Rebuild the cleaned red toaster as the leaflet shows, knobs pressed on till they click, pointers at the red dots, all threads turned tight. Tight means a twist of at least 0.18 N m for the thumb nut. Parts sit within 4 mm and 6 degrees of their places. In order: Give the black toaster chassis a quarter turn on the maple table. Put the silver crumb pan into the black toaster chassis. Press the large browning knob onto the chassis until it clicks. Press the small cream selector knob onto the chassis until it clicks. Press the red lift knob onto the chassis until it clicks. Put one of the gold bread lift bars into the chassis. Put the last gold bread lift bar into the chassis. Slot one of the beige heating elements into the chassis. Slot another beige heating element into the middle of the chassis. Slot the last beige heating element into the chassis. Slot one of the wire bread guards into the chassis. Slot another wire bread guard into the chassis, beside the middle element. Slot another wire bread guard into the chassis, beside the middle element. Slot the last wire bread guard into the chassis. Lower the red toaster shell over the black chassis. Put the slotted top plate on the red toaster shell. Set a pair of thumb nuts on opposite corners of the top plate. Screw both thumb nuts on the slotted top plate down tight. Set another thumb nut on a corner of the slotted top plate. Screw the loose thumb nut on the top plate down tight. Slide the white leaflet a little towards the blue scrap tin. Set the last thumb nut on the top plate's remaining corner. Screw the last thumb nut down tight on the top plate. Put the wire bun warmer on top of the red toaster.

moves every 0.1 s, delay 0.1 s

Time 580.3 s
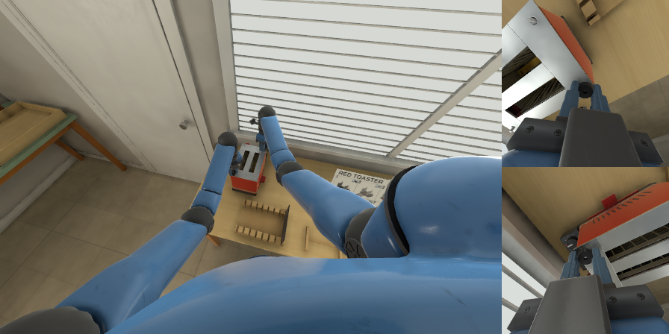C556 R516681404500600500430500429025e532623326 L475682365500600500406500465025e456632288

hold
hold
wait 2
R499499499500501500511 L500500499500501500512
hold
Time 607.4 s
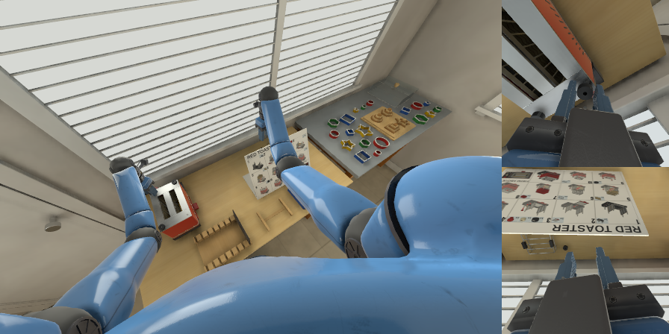C556 R516658405500600500425500433036e532620329 L374691342500600500400500509031e416638274

hold
L500500500500500500469
hold
hold
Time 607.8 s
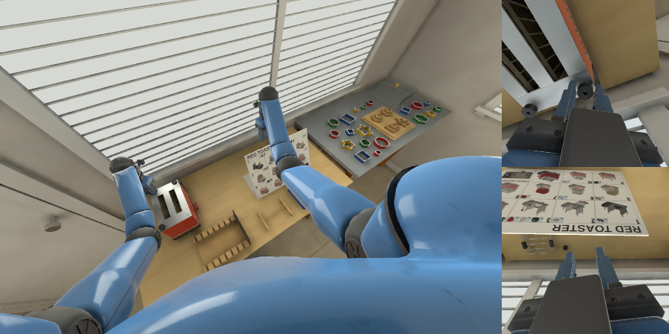C556 R516658405500600500425500433036e532620329 L374691342500600500400500507029e416638274

hold
hold
hold
L500500499500524500500
L500500499500547500500
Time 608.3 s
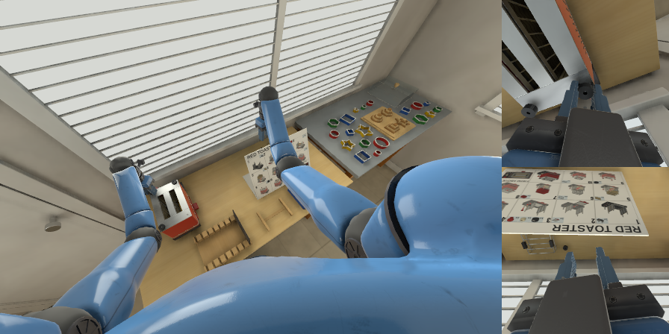C556 R516658405500600500425500433036e532620329 L374691342500600500402500522025e416638274

L500500499500554500500
L500500500500554500500
L500500500500554500500
L499499500500554500500
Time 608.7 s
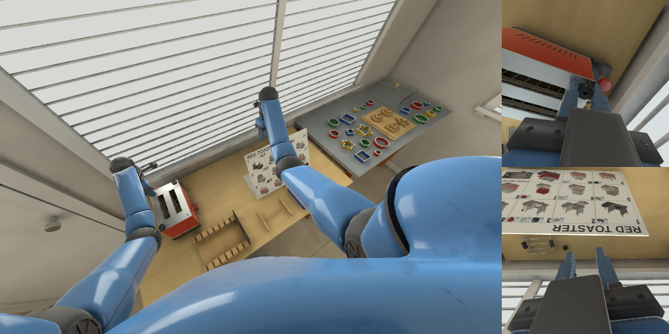C556 R516658405500600500425500433036e531620329 L375691342500600500451500587025e416638274

L499499500500554500500
L499499500500554500500
L499499501500554500500
L499499501500554500500
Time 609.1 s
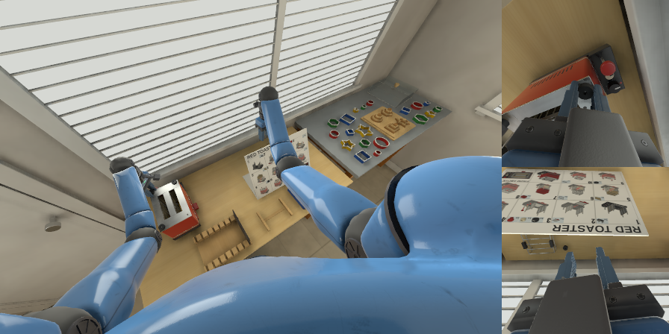C556 R516658405500600500425500433036e531620329 L375691342500600500531500595025e416638274

L499499501500555500500
L499499501500555500500
L499499501500554500500
L499499502500554500500
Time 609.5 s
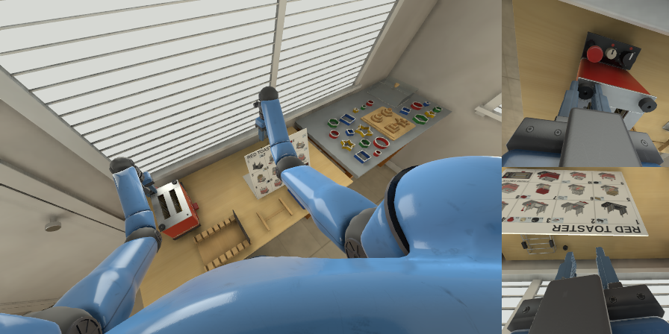C556 R516658405500600500425500433036e531620329 L375691342500600500591500540025e416638274

L500499502500554500500
L500499502500554500500
L500499502500555500500
L500499502500555500500
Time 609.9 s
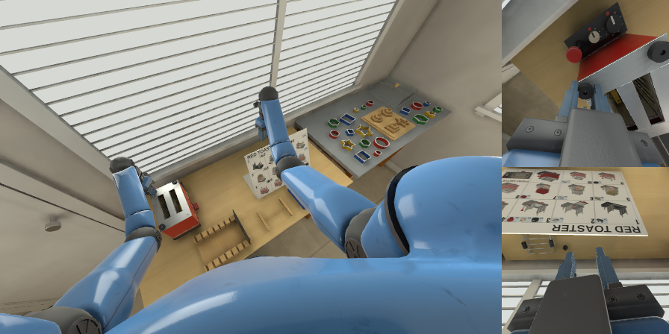C556 R516658405500600500425500433036e532620329 L374691342500600499586500450025e416638274

L501499502500554500500
L501499502500554500500
L501499502500554500500
L501499501500554500500
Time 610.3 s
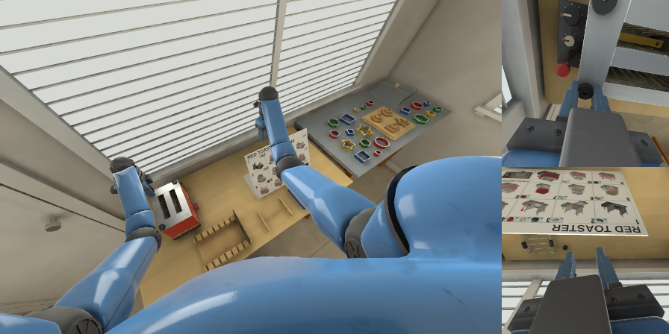C556 R516658405500600500425500433036e532620329 L374692342499600500521500402025e416638274

L502499501500555500500
L502499501500555499500
L502499501500554499500
L502499500500550500510
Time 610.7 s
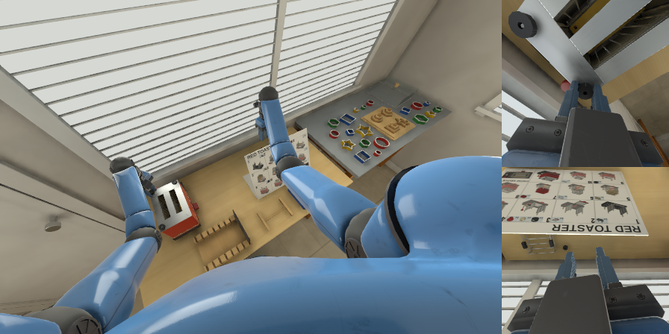C556 R516658405500600500425500433036e532620329 L374692342500600500450500413025e416638274

L502499500500531500506
L502499500500511500500
hold
L501499500500496500500
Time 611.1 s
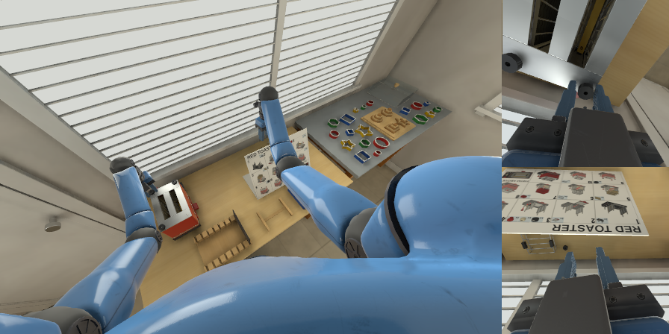C556 R516658405500600500425500433036e532620329 L375691342499600500428500431031e416639274

L500499500500476500500
L499500499500456499500
L499500499500447499500
L500500500500446500500
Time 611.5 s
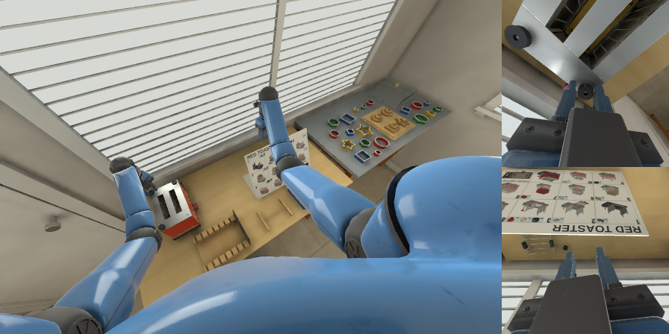C556 R516658405500600500425500433036e532620329 L374691342500600500486500401031e416638274

L501499500500446500500
L501499500500446500500
L500500500500446500500
L500500500500446500500
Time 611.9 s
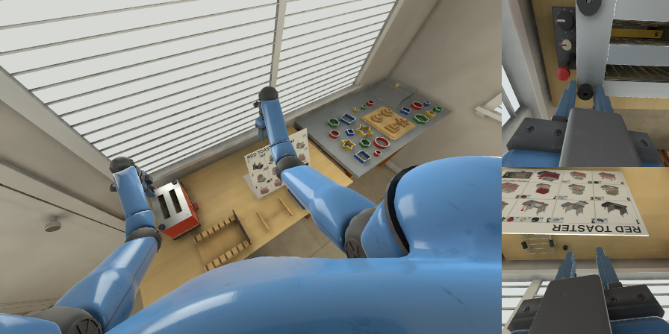C556 R516658405500600500425500433036e531620329 L374691342500600500564500423031e416638274

L500499499500446500500
L500499499500446500500
L500500500500446500500
L500500500500446500500
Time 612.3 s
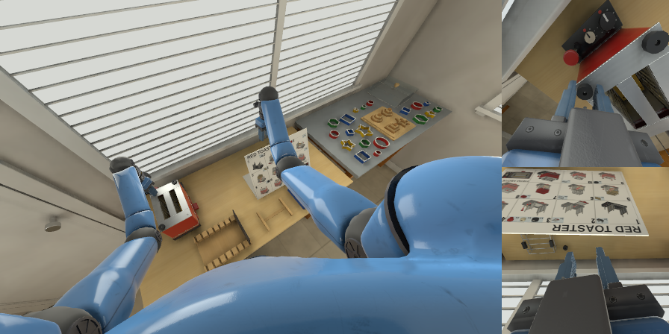C556 R516658405500600500425500433036e532620329 L375691342500600500599500486031e416638274

L500500500500446500500
L500500500500445500500
L500499500500446500500
L500499500500446500500
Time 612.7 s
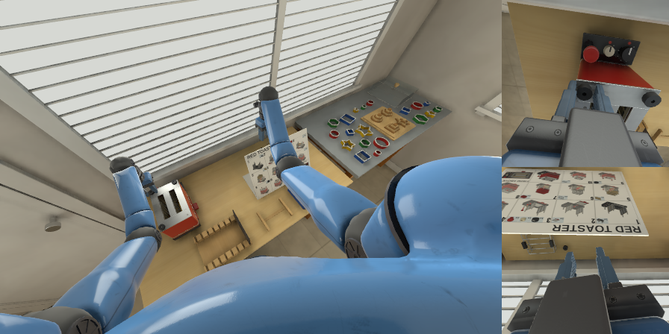C556 R516658405500600500425500433036e532620329 L374691342500600500570500572031e416638274

L500500499500446500500
L500500499500446500500
L500499500500446500500
L500499500500446500500
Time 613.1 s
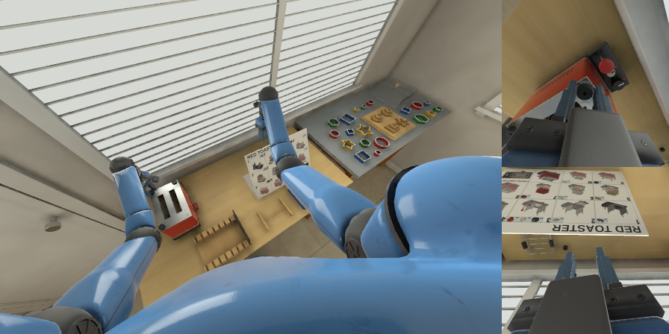C556 R516658405500600500425500433036e532620329 L374691342500600499494501600031e415638274

L501500500500445500500
L501500499500445501500
L500500500500446501500
L500500500501446500500
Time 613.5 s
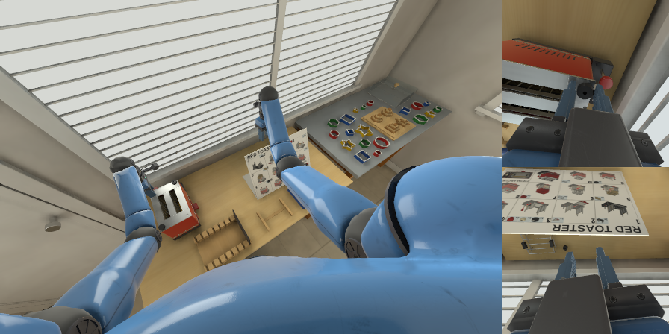C556 R516658405500600500425500433036e532620329 L375691342500600499428500570031e416638274

L500499500501446500500
L500499499500450500500
L500499500500469500500
L500500500
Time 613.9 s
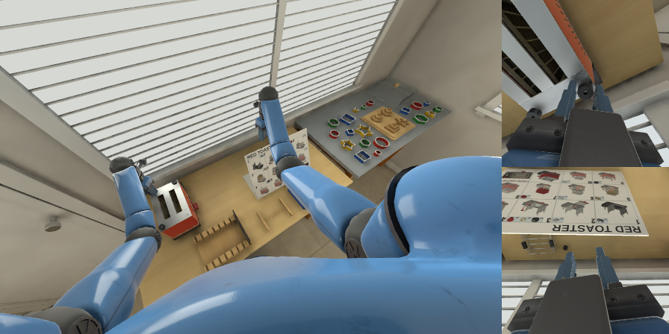C556 R516658405500600500425500433036e532620329 L375691342500600500400500508031e416638274

hold
L500500500500500500469
hold
hold
hold
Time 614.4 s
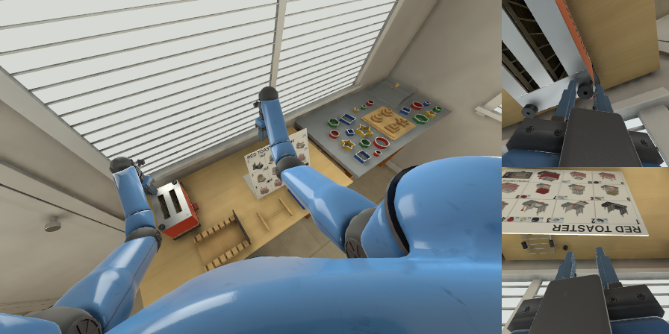C556 R516658405500600500425500433036e532620329 L374691342500600500400500508026e416638274

hold
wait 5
L501499499
hold
hold
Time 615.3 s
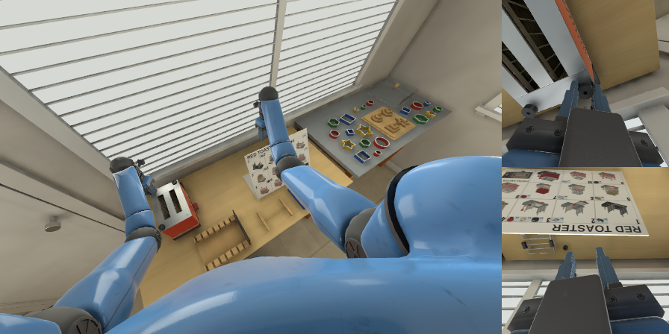C556 R516658405500600500425500433036e532620329 L375691342500600500400500508025e416638274

hold
L501499499500523500500
L501499499500547500500
L501499499500554500500
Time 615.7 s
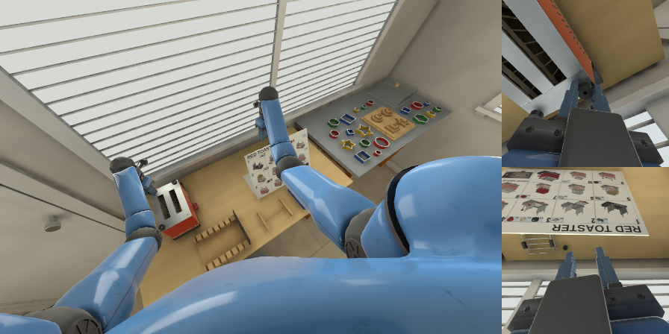C556 R516658405500600500425500433036e532620329 L375691342500600500409500542025e416638274

L501499499500554500500
L500499500500554500500
L500499500500554500500
L500499500500554500500
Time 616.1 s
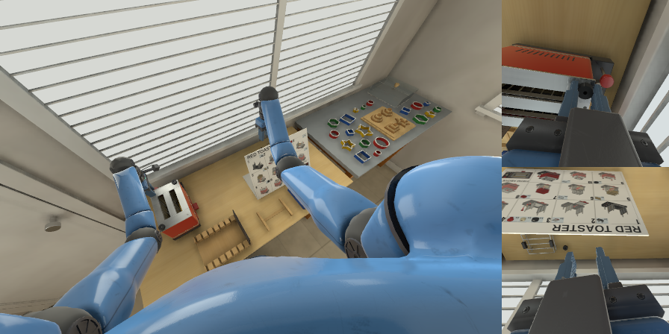C556 R516658405500600500425500433036e531620329 L375691342500600500470500595025e416638274

L500499500500554500500
L500499500500554500500
L500499501499554500500
L500499501499554500500
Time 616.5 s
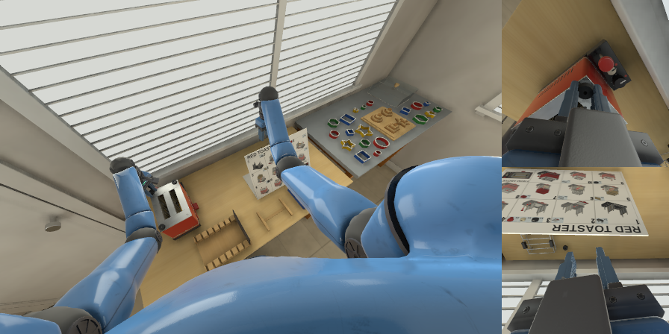C556 R516658405500600500425500433036e532620329 L375692342500600500550500587025e416638274

L500499501500555500500
L500499501500555500500
L500499502500554500500
L500499502500554500500
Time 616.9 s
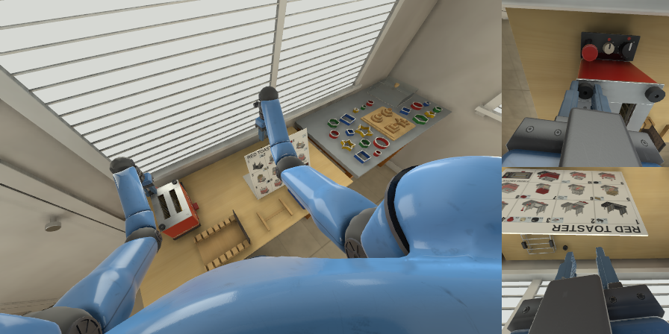C556 R516658405500600500425500433036e532620329 L375692342500600499599500511025e416638274

L501499502500555500500
L501499502500555500500
L501499502500554500500
L502499502500554500500
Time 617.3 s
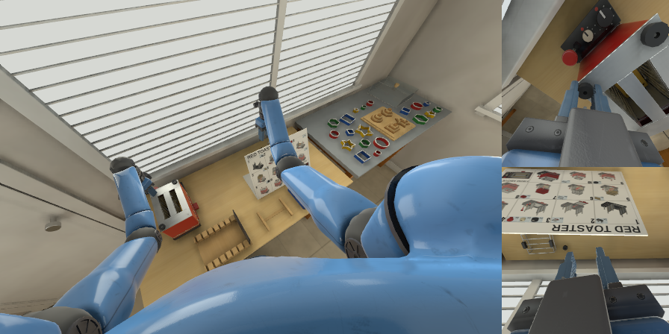C556 R516658405500600500425500433036e532620329 L375692342499600499581500441025e416638274

L502499502500554500500
L502499502500554499500
L502499501500555499500
L502498501500555500500
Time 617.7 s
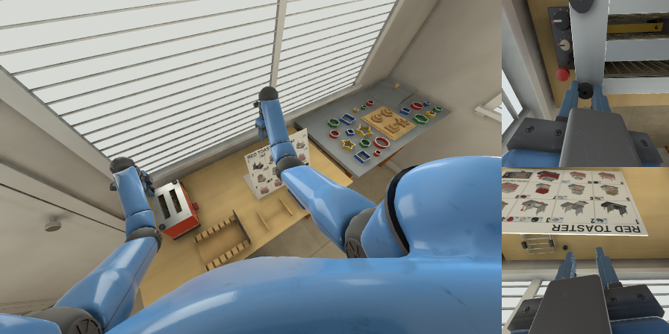C556 R516658405500600500425500433036e532620329 L374692342499600500500500400025e416638274

L503498501500554500500
L503498501500554500500
L503498500500551500510
L502498500499531500506
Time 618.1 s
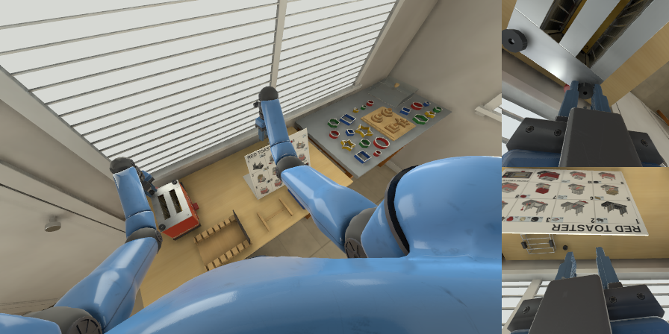C556 R516658405500600500425500433036e532620329 L375692342499600500435500424025e417639273

L502498500499511500500
hold
L501499500500496500500
L500500499500476500500
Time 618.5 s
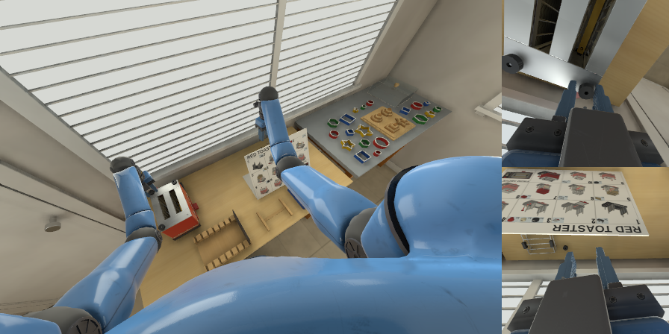C556 R516658405500600500425500433036e531620329 L374691342499600500433499426031e416638274

L500500499500456500500
L500500500500447500500
L500500500500446500500
L500500500500446500500
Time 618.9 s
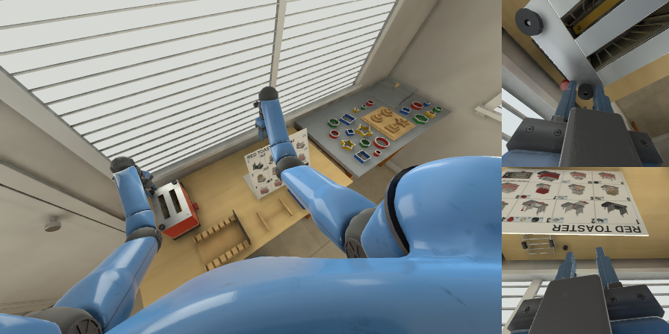C556 R516658405500600500425500433036e532620329 L375691342500600499496499400031e416638274

L500499499500445500500
L500499499500445500500
L500500500500446500500
L500500500500447500500
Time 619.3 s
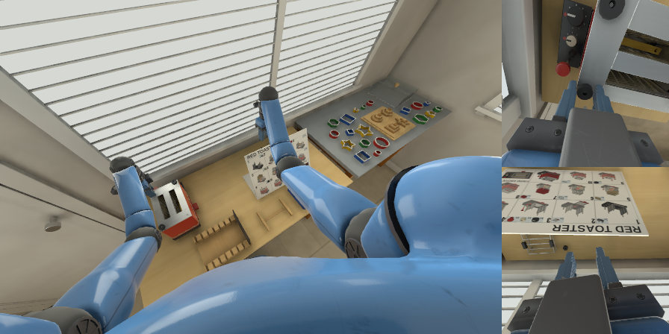C556 R516658405500600500425500433036e531620329 L375691342500600499579500438031e416638274

L500500500500446501500
L501500500500446501500
L501499500501446500500
L500499499501446500500
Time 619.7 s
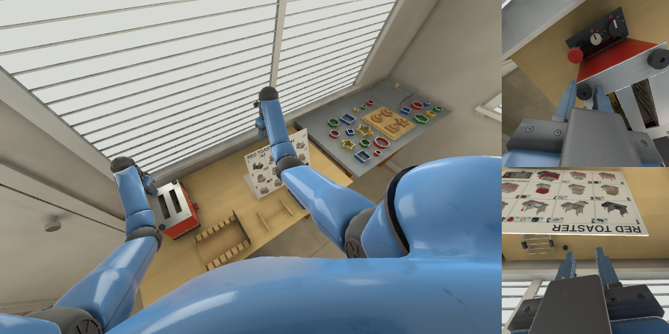C556 R516658405500600500425500433036e531620329 L375691342500600500599500517031e416638274

L500500499500446500500
L500500500500446500500
L500499500500445500500
L500499500500446500500
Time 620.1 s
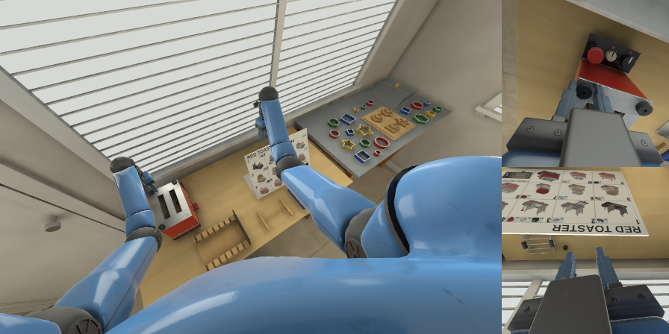C556 R516658405500600500425500433036e532620329 L375691342500600499562501579031e416638274

L500500500500446500500
L500500500501446500500
L500499500501446500500
L500499499500446500500
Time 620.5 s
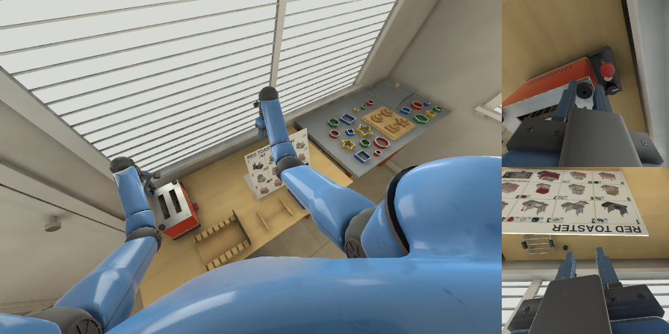C556 R516658405500600500425500433036e531620329 L375691342500600500473500596031e416638274

L500500499500446500500
L500500500500446500500
L500500500500446500500
L500499500500446500500
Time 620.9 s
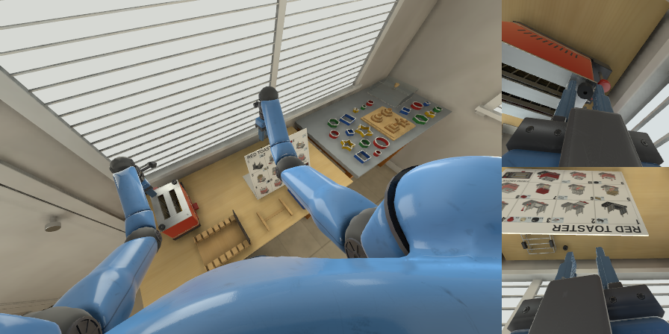C556 R516658405500600500425500433036e532620329 L375691342500600500410500544031e416638274

L500500500500449500500
L500499500500469501500
L500499499500490501500
hold
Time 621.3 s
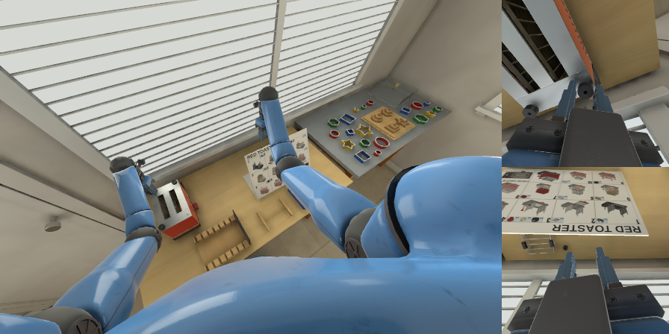C556 R516658405500600500425500433036e532620329 L375691342500600500400500508031e416638274

L500500500500500500469
hold
hold
hold
hold
